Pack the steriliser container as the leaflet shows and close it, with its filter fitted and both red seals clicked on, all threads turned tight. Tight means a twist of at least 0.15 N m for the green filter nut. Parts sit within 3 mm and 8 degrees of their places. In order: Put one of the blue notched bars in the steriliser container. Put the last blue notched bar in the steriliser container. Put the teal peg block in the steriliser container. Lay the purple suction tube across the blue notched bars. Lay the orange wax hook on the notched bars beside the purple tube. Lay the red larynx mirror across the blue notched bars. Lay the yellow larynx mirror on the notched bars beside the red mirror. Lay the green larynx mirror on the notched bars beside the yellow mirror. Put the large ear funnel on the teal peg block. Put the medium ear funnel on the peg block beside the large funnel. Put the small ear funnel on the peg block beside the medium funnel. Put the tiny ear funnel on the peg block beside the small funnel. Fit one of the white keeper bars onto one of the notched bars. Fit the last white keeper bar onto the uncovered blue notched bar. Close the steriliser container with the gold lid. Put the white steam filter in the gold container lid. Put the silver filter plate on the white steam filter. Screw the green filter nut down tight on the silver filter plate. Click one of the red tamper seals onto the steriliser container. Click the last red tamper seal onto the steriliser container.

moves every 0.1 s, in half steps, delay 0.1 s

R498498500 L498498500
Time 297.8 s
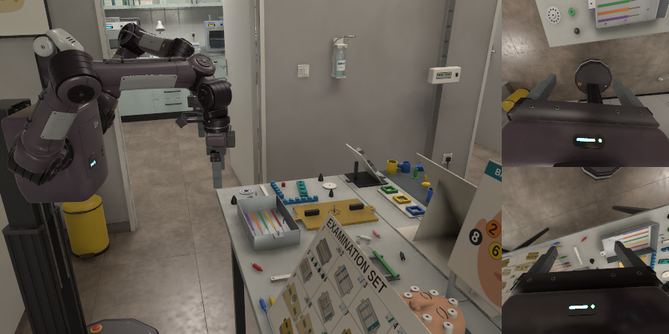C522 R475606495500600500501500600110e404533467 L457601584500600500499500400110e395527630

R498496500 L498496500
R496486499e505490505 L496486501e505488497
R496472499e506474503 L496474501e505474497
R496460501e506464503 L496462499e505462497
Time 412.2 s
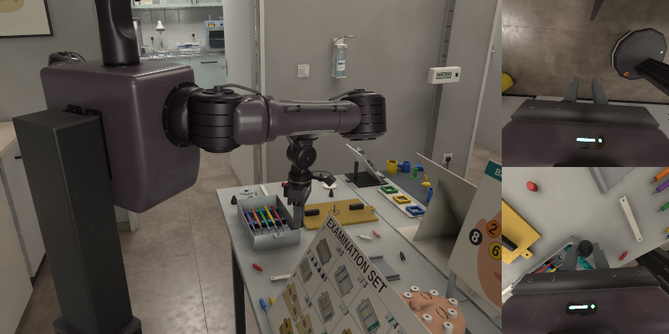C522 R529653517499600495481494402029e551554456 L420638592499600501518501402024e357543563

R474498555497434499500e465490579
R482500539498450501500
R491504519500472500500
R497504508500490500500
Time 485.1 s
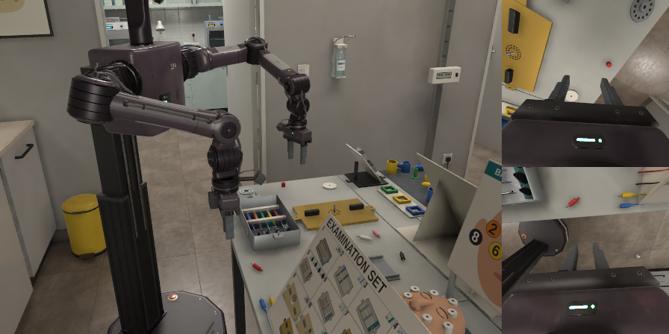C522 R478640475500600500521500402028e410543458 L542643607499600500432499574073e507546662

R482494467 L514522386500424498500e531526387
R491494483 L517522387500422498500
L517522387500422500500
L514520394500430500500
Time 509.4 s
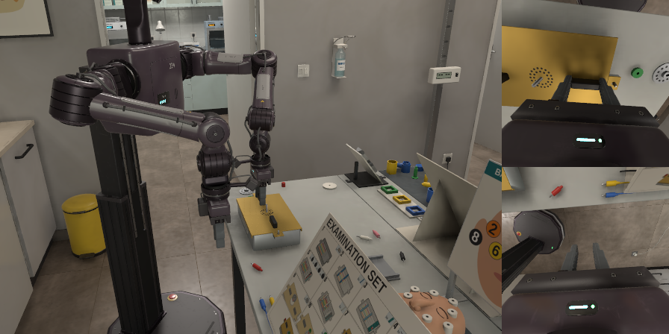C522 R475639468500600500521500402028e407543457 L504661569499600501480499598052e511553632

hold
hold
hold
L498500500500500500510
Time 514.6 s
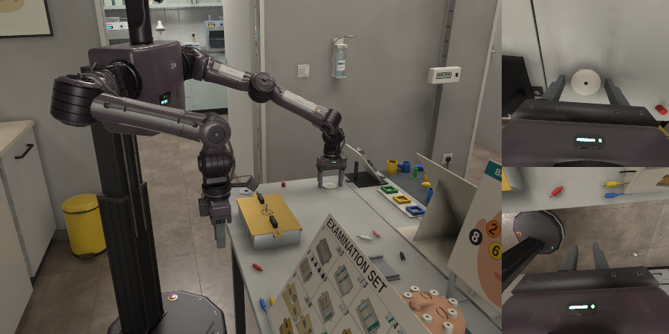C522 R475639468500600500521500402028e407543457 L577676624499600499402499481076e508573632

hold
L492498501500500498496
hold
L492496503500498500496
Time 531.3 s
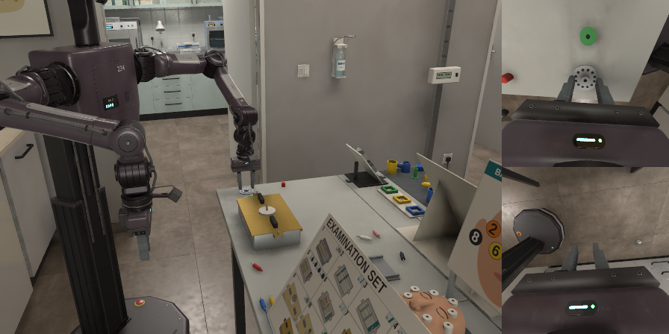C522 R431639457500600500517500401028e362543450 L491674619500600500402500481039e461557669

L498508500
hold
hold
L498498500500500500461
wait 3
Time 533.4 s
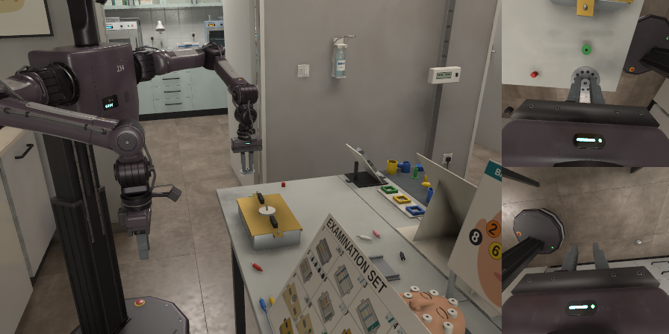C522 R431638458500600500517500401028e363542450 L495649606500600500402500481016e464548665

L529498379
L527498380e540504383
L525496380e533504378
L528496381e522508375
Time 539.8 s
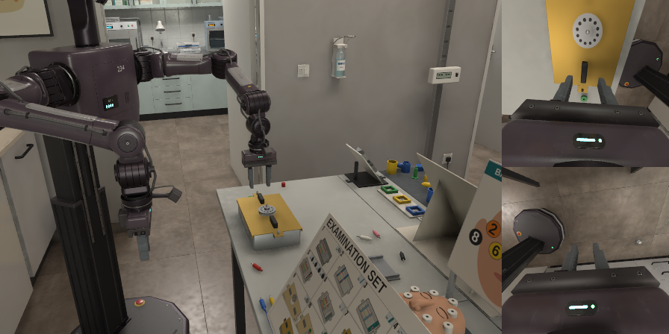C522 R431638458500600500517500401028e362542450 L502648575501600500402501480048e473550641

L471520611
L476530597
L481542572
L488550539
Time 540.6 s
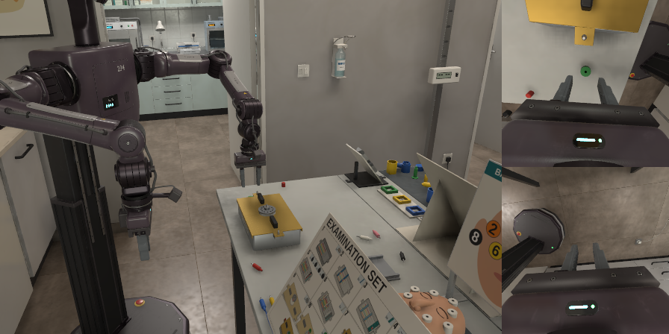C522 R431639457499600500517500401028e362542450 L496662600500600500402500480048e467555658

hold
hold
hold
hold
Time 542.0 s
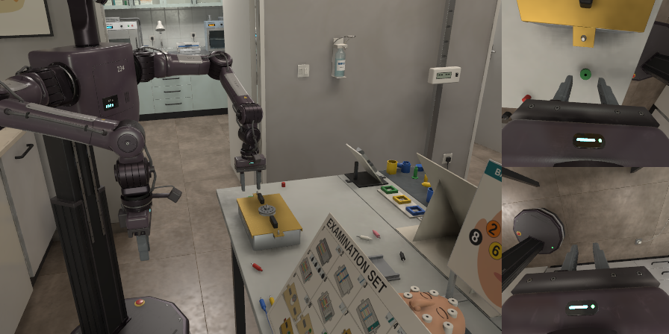C522 R431639457500600500517500401028e362543450 L496667601500600499402500481048e468557657

L498536500
L498526500
L497516503
L497508503
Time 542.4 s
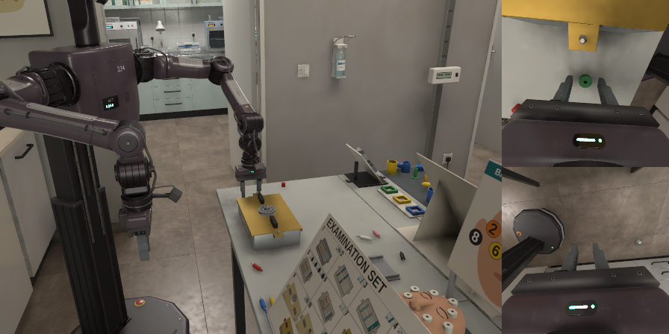C522 R431639457500600500517500401028e362543450 L496675601499600500402499481048e468561654

L498502500
hold
L498498500500500498460
L498498500500500498460
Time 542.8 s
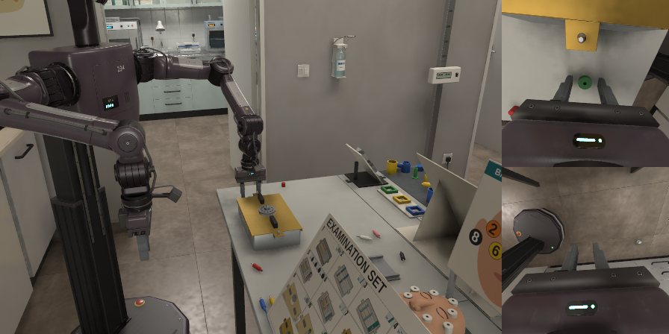C522 R431639457500600500517500401028e362543450 L496675601499600499402499481048e468561654

L498498502500500500460
hold
L500498500500500500465
hold
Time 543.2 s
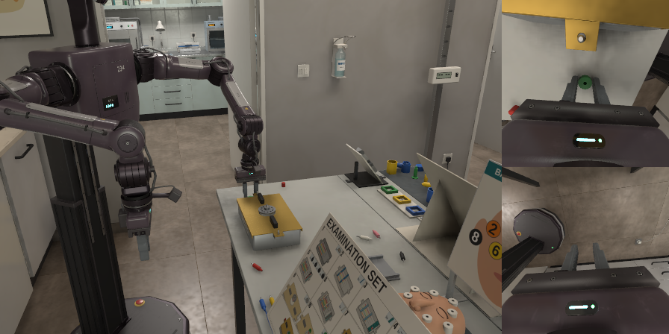C522 R431639457500600500517500401028e362543450 L496675601500600499402499481025e468561654

hold
hold
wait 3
L498470502
L498436502
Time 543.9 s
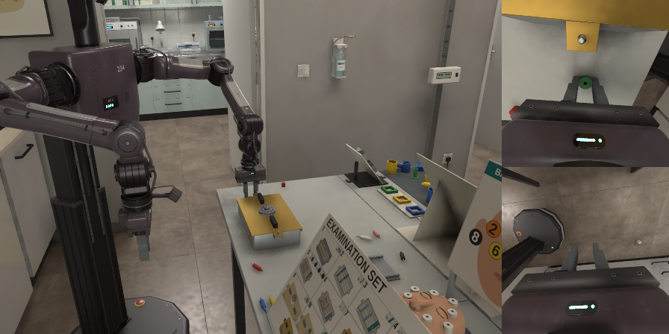C522 R431639457500600500517500401028e362543450 L496675601499600500402499481025e468560655

L498408500
L499398496500498500500e497454515
L505412474500484502500
L511440446500466502500
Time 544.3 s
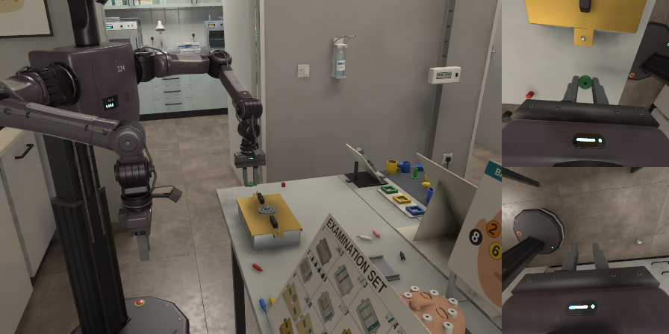C522 R431638458500600500517500401028e362542450 L496655599500600499402500479025e467551659

L519470416500450502500
L526488394500440500500
L526498386500436500500
L523500387500434500500e517516382
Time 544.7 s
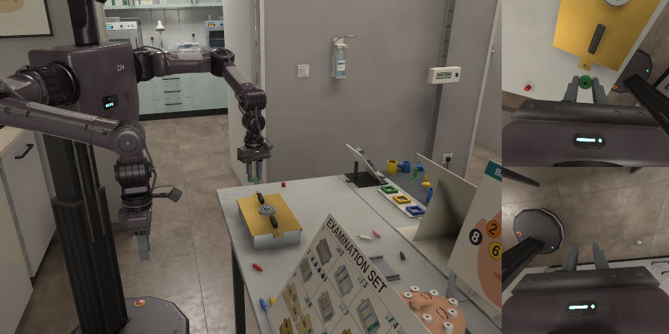C522 R431639457499600500517500401028e363542450 L501649580499600499418499443025e473554640

L521498389500434500500e508506376
L524496394500436498500e497502374
L520496414500448498500
L515500437500460498500
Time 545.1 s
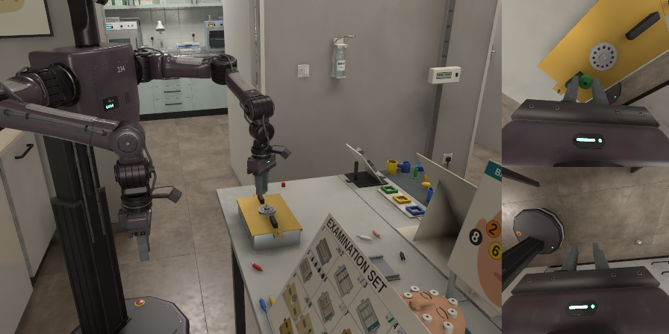C522 R431638457500600500517500401028e362542450 L507649555500600499454499411025e473555615

L507506466498476498500
L503506487
L502502500498498500500
hold
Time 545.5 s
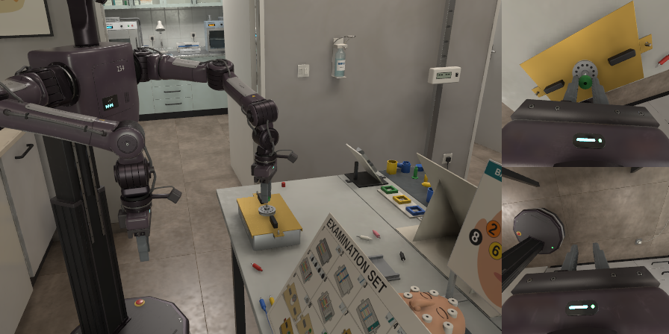C522 R431639457500600500517500401028e362542450 L509650548500600499468499405025e471557609

hold
hold
hold
L497500505
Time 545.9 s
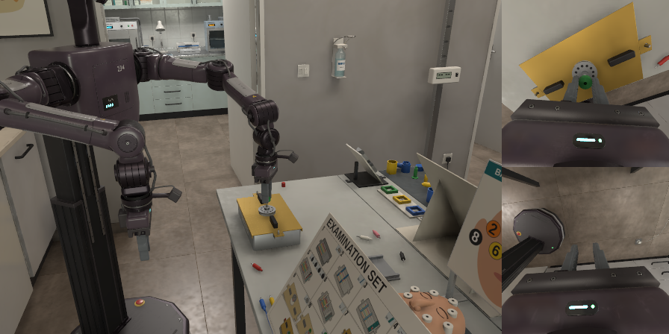C522 R431639457500600500517500401028e362542450 L509650548500600499468499405025e471557608

L495500507
hold
hold
hold
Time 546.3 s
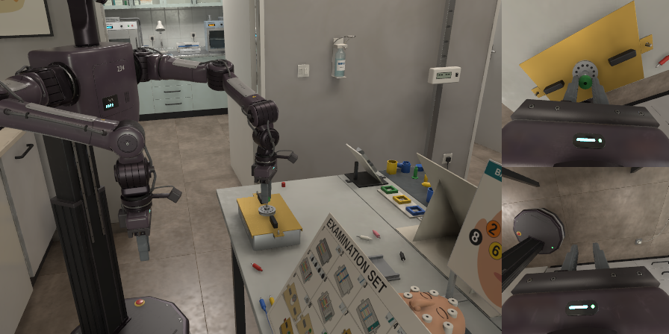C522 R431639457500600500517500401028e362542450 L508650548500600499468498405025e471557609

hold
L499500504502500500500
hold
L499504504
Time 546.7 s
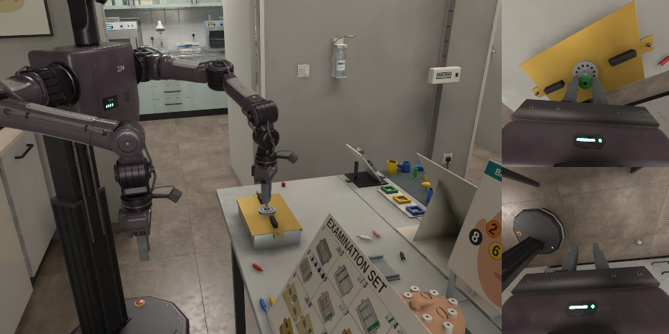C522 R431639457500600500517500401028e362542450 L508651548500600500468499405025e471557608

L499508504500500498500
L499510504
L497510505
L497510503
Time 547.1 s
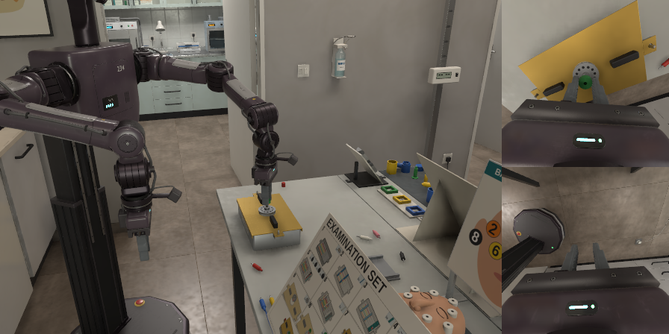C522 R431639457500600500517500401028e362542450 L509653549500600500468500405025e471558608

L498510502
L498510502
L497510505
L497510505
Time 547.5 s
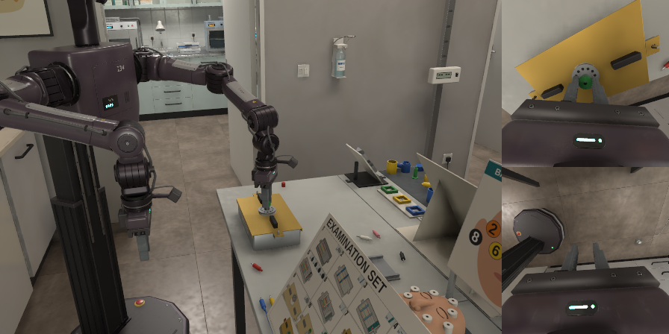C522 R431639457500600500517500401028e362542450 L509655548501600499468500405025e471559607

L498498502
hold
hold
hold
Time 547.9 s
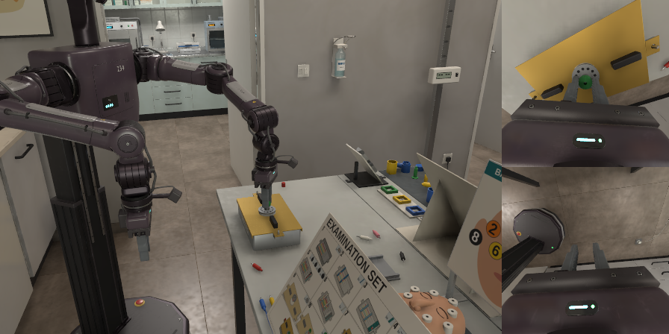C522 R431639457499600500517500401028e362542450 L509655548500600500468500405025e470559607

hold
hold
L497498505500504500500
L497500505500534500500
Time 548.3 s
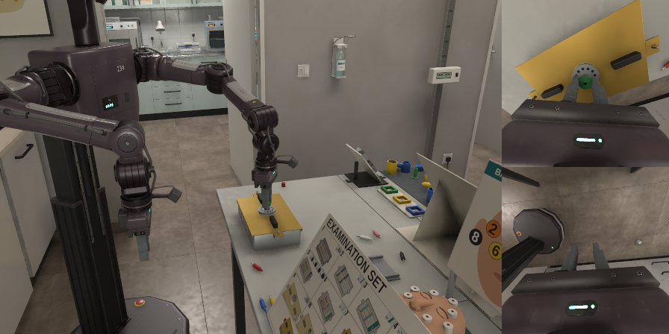C522 R431639457500600500517500401028e362542450 L509655548501600500467500406025e470559607

L497502505500570500500
L497504505500588500500
L497504505500592500500
L497504505502592500500
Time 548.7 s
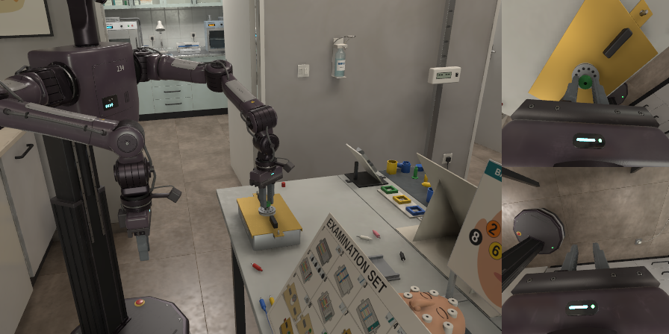C522 R430639457500600500517500401028e362542450 L509655548500600499420500441025e471556607

L497504505502592500500
L497504505500594498500
L497504505500594498500
L497504505502592500500
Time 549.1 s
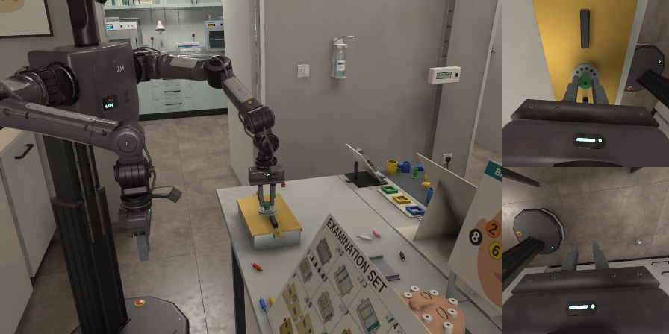C522 R431639457500600500517500401028e362542450 L509655548500600499400500507025e471553605

L497502505502592500500
L497502505500592498500
L497502505500592498500
L499502504502592498500
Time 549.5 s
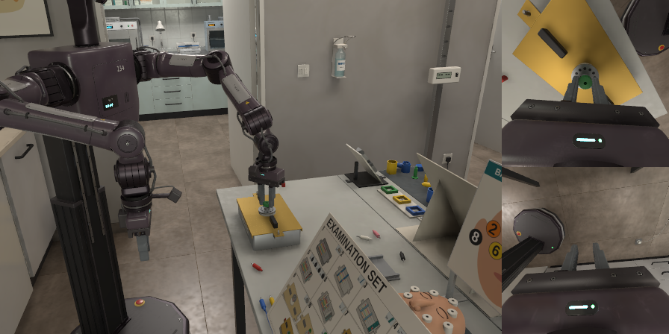C522 R431639457500600500517500401028e362542450 L509655548500600499428500569025e470548604

L499502504500592498500
L499502504500592498500
L499502504500592498500
L499504504500594500500
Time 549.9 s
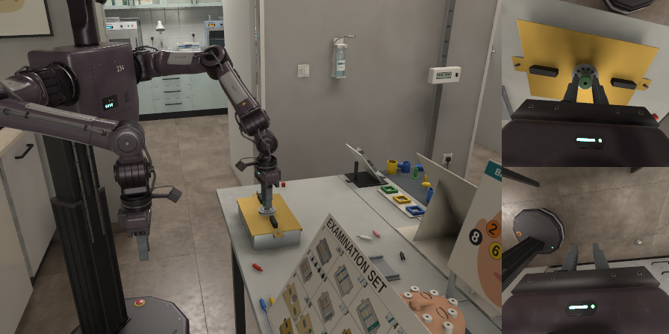C522 R431639457500600500517500401028e362542450 L509655548500600499489501599025e469544601

L499504504500594500500
L499504504500592498500
L499502504500592498500
L499504504500592500500
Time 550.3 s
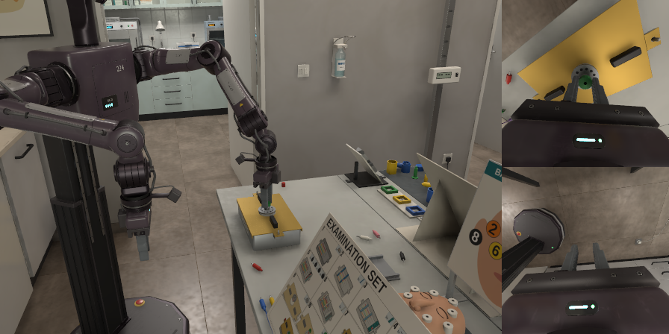C522 R431639457500600500517500401028e362542450 L509655548500600499556500583025e467540598

L499504504502592500500
L499502504500592498500
L499502504500592500500
L499502504502592500500
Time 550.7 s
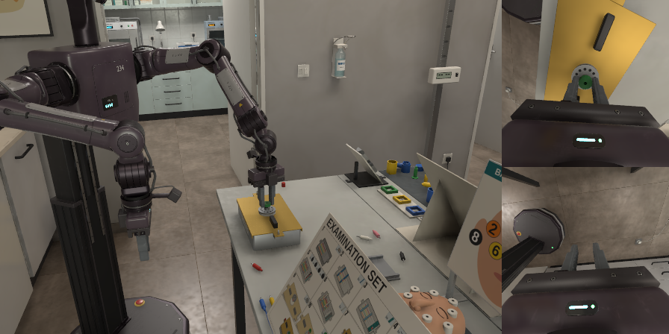C522 R431639457500600500517500401028e362542450 L509655548500600499596500528025e467540598

L497502505500592498500
L497500505500592498500
L497500505500592500500
L497502505502592500500
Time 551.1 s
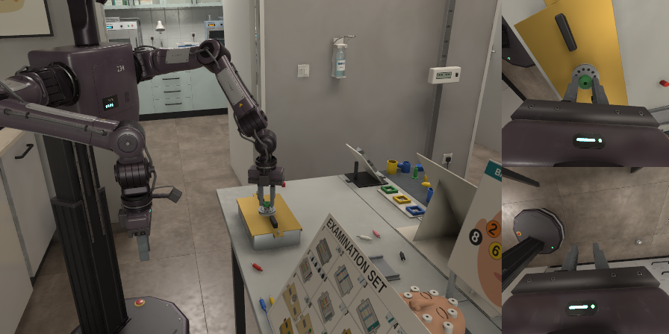C522 R431639457500600500517500401028e362542450 L509655548500600499591500459025e467539598

L497502505502590498500
L497502505500590500500
L499502504500564500500
L499502504500526500500
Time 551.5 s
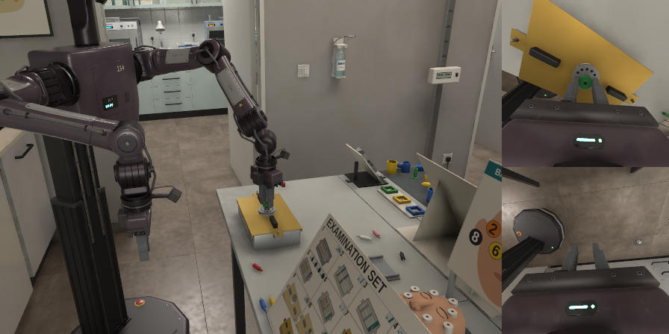C522 R431639457500600500517500401028e362542450 L509655548500600500551499414025e467540598

hold
hold
L498498502500500500500
hold
hold
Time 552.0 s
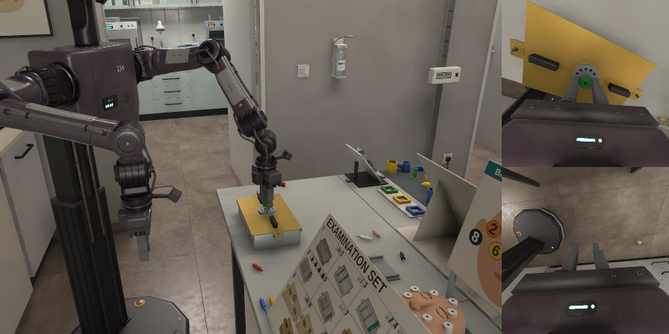C522 R431639457500600500517500401028e362542450 L509655548500600500549500413025e467540598

hold
L498498502500500500510
hold
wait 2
L499500504500496500500
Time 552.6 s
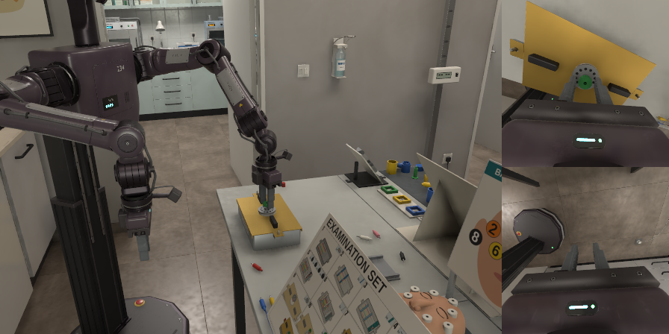C522 R431639457500600500517500401028e362542450 L509655548500600500549500413035e467540598

L497500505500482500500
L497502505500466500500e508528510
L498500502498436498500e511552524
Re511500502 L499500504498408500500e514562528
